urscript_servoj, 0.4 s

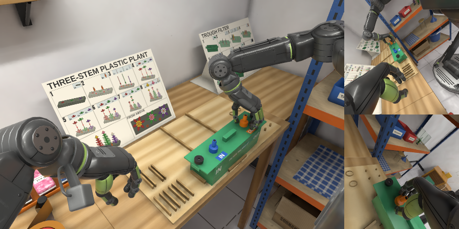R joints 97 44 -113 91 103 -109 -167, 413 -311 115, -1 -1 -100, -85 -53 1, 34, tips 15 23 125, 21 72 126, 4 72 125, -13 72 122, -28 73 109. L joints 87 64 -82 114 116 -67 -44, 389 184 201, -1 0 -100, -1 100 0, 20, tips 15 -30 124, 24 -64 126, 6 -65 126, -10 -40 66, -21 -39 60. Torso joints 459. Base. Camera 110 300 614, 59 -54 -60, -67 -74 0
servoj([1.6927, 0.7647, -1.9680, 1.5843, 1.8026, -1.8946, -2.9090]) # right
rq_move(165) # right
set_thumb([0.015, 0.023, 0.125]) # right
set_index([0.021, 0.072, 0.126]) # right
set_middle([0.004, 0.072, 0.125]) # right
set_ring([-0.013, 0.072, 0.122]) # right
set_little([-0.028, 0.073, 0.109]) # right
servoj([1.5177, 1.1221, -1.4380, 1.9817, 2.0251, -1.1740, -0.7749]) # left
rq_move(203) # left
set_thumb([0.015, -0.030, 0.124]) # left
set_index([0.024, -0.064, 0.126]) # left
set_middle([0.006, -0.065, 0.126]) # left
set_ring([-0.010, -0.040, 0.066]) # left
set_little([-0.021, -0.039, 0.060]) # left
set_torso([0.459])
set_base([0.000, 0.000, 0.0000])

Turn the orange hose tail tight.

servoj([1.6913, 0.7656, -1.9674, 1.5801, 1.8059, -1.8947, -2.9035]) # right
rq_move(235) # right
set_thumb([0.015, 0.031, 0.125]) # right
set_index([0.021, 0.064, 0.126]) # right
set_middle([0.004, 0.063, 0.125]) # right
set_ring([-0.013, 0.064, 0.122]) # right
set_little([-0.028, 0.066, 0.109]) # right
set_thumb([0.015, -0.029, 0.124]) # left
set_index([0.024, -0.063, 0.126]) # left
